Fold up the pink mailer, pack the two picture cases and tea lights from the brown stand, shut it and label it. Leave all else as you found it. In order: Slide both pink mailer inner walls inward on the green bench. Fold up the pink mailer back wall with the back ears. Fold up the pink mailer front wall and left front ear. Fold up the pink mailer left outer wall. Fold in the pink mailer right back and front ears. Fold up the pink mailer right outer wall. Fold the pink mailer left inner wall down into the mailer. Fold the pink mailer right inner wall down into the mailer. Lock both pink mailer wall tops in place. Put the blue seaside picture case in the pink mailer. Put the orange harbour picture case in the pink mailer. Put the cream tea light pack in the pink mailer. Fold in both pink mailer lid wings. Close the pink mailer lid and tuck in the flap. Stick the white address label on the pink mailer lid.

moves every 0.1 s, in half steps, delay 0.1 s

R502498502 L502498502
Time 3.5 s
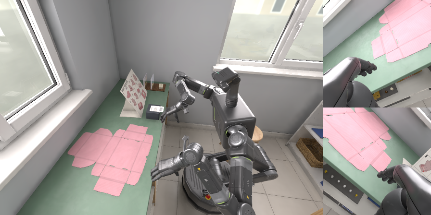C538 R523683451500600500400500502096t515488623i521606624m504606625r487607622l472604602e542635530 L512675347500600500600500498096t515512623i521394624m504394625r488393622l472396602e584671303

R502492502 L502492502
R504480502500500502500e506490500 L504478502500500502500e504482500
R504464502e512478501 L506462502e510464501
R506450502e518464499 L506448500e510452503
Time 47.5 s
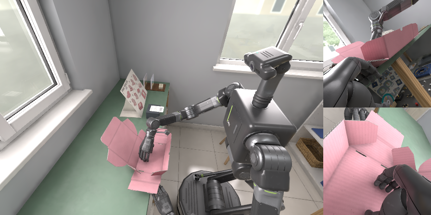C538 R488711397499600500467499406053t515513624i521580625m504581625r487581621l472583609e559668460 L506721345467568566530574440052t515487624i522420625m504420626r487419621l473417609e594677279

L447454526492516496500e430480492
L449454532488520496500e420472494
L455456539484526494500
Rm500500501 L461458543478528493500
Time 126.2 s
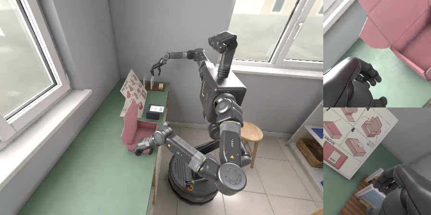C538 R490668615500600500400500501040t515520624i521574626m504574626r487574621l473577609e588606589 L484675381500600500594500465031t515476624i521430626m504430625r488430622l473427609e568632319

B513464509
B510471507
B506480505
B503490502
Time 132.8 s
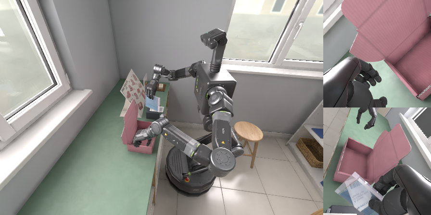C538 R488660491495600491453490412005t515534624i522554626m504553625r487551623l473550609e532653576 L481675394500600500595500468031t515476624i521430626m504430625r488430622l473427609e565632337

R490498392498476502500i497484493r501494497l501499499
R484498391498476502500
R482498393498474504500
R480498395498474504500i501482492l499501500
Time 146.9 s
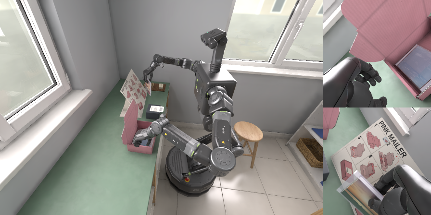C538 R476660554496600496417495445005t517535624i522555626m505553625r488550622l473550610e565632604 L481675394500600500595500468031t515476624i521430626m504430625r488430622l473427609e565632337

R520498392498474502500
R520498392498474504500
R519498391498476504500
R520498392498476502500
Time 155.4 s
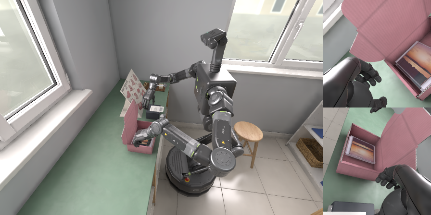C538 R484679491502600496450497413073t515503625i521590625m504591625r487591622l473590608e535659575 L481675394500600500595500468031t515476624i521430626m504430625r488430622l473427609e565632337

R516500592498522498500
R521498617496526498500
R521498617496526498500
R519498613496526498500
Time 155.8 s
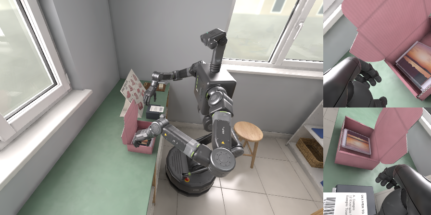C538 R487679506502600494439496420073t515503625i521590625m504591625r487591622l473590608e546654587 L481675394500600500595500468031t515476624i521430626m504430625r488430622l473427609e565632337

R519498611498524498500
R517500611498524496500
R517500611496526496500
R519500613496526498500
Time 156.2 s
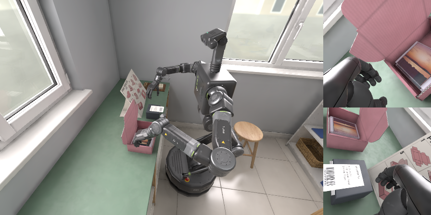C538 R491679530503600491426496433073t515503625i521590625m504591625r487591622l473590608e565639602 L481675394500600500595500468031t515476624i521430626m504430625r488430622l473427609e565632337

R519500611498524498500
R518498609498524496500e526312505
R516498610498526498500e517352488
R515496614498528498500
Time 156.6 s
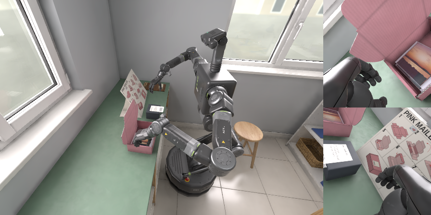C538 R495680553503599488415497448073t515503625i521590625m504591625r487591622l473590608e576604608 L481675394500600500595500468031t515476624i521430626m504430625r488430622l473427609e565632337

R517498615496528498500
R519498613496526498500
R519500613496526498500
R520500609498526496500
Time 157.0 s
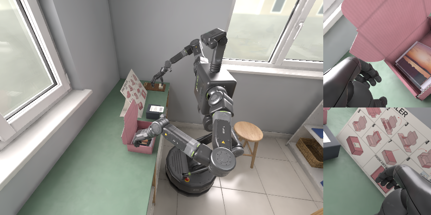C538 R498679578501599485406496466073t515503625i521590625m504591625r487591622l473590608e584592606 L481675394500600500595500468031t515476624i521430626m504430625r488430622l473427609e565632337

R520500609498526496500
R518504609498524496500
R517510611498524498500
R518528605498524498500
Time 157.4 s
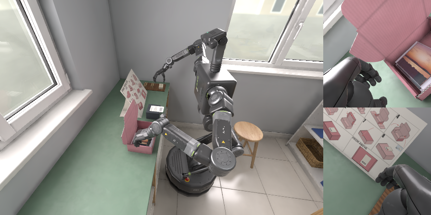C538 R502680601501599483401498484073t515503625i521590625m504591625r487591622l473590608e590592606 L481675394500600500595500468031t515476624i521430626m504430625r488430622l473427609e565632337

R515546596498522498500
R513564584498520498500
R510572570498518498500e483554508
R506548539
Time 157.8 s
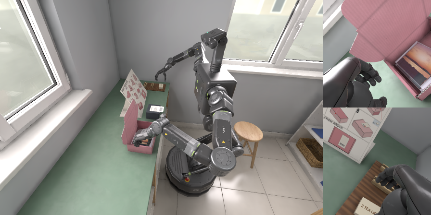C538 R505689622499598481400499501073t515503625i521590625m504591625r487591622l473590608e589600607 L481675394500600500595500468031t515476624i521430626m504430625r488430622l473427609e565632337

R501516512
hold
hold
hold
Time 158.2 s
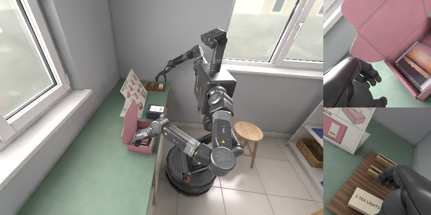C538 R506695627499598480400500505073t515503625i521590625m504591625r487591622l473590608e587605608 L481675394500600500595500468031t515476624i521430626m504430625r488430622l473427609e565632337

hold
R498498498
R496498496
hold
R498498496
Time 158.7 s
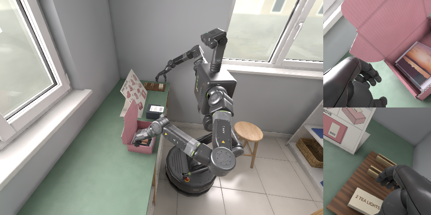C538 R506695627499598481400500505073t515503625i521590625m504591625r487591622l473590608e587605608 L481675394500600500595500468031t515476624i521430626m504430625r488430622l473427609e565632337

hold
hold
R500526498
R500550498
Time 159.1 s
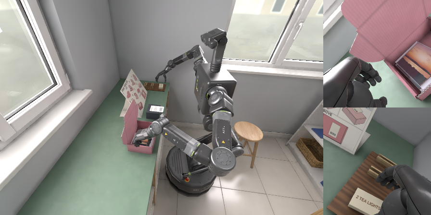C538 R506696627499598481400500505073t515503625i521590625m504591625r487591622l473590608e587605608 L481675394500600500595500468031t515476624i521430626m504430625r488430622l473427609e565632337

R498552498
R498536500
R498528498
R500526498
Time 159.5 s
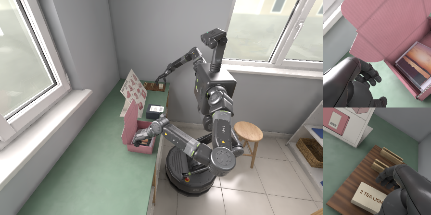C538 R506706627499598481400500505073t515503625i521590625m504591625r487591622l473590608e583610608 L481675394500600500595500468031t515476624i521430626m504430625r488430622l473427609e565632337

R500518498
hold
hold
hold
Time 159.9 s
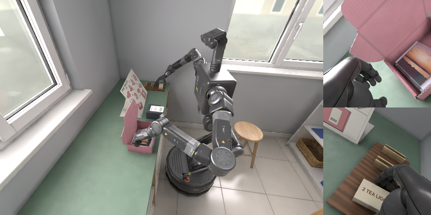C538 R506709627499598481400500505073t515503625i521590625m504591625r487591622l473590608e582612608 L481675394500600500595500468031t515476624i521430626m504430625r488430622l473427609e565632337

hold
Rt500501500i500498500m500498500r500499500l500498501
Rt500506500i500493500m500492500r500493500l500489501
Rt500511500i500488500m500488500r500489500l500485501
Rt500511500i500488500m500488500r500488500l500488500
Rt500510500i500488500m500488500r500488500l500489500
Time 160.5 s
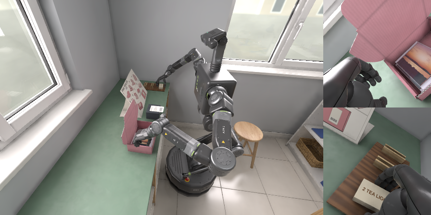C538 R506709627499598481400500505056t515510625i521581625m504581625r487582622l473578609e582612608 L481675394500600500595500468031t515476624i521430626m504430625r488430622l473427609e565632337

Rt500510500i500488500m500488500r500488500l500496500
Rt500510500i500493500m500490500r500489500l500495500
Rt500501500i500499500m500501500r500495500l500499500
Rt500509498i500497499m500501499r500498499
